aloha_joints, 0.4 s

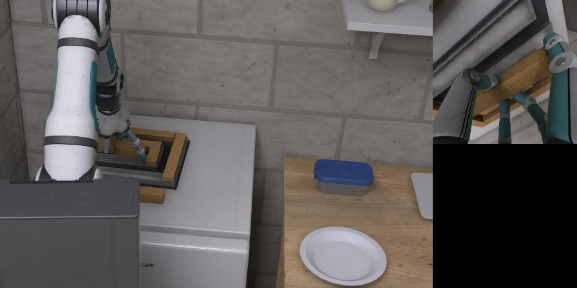R joints 5 35 108 3 17 4, 651 -44 925, 34 -1 -94, 92 -19 33, 28, tips 0 -24 146, 89 -29 145, 12 17 144, -12 17 145, -89 -29 145. Torso joints 731. Base. Camera -1000 -148 2016, 83 -9 -55, -8 -100 5
[0.082, 0.613, 1.890, 0.047, 0.295, 0.074, 0.18, 0.000, -0.024, 0.146, 0.089, -0.029, 0.145, 0.012, 0.017, 0.144, -0.012, 0.017, 0.145, -0.089, -0.029, 0.145, 0.731, 0.000, 0.000, 0.000]

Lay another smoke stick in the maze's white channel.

[0.081, 0.658, 1.878, 0.042, 0.269, 0.078, 0.08, 0.000, -0.007, 0.138, 0.089, -0.029, 0.145, 0.013, 0.006, 0.141, -0.012, 0.006, 0.140, -0.090, -0.029, 0.145, 0.731, 0.000, 0.000, 0.000]
